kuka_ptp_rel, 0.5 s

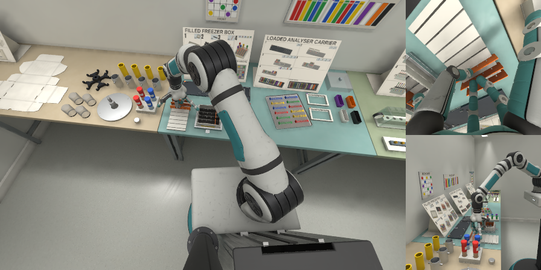R joints -28 55 79 0 46 37, 620 293 61, 0 0 -100, 99 -15 0, 12, tips 0 -14 146, 112 -36 129, 8 11 147, -8 11 147, -113 -37 129. Torso joints 779. Base. Camera 7 186 855, 45 -2 -89, -5 -100 0

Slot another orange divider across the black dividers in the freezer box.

PTP_REL {A1 -0.06, A2 0.45, A3 -0.35, A4 0.03, A5 0.04, A6 0.94}
GRIP(12.1)
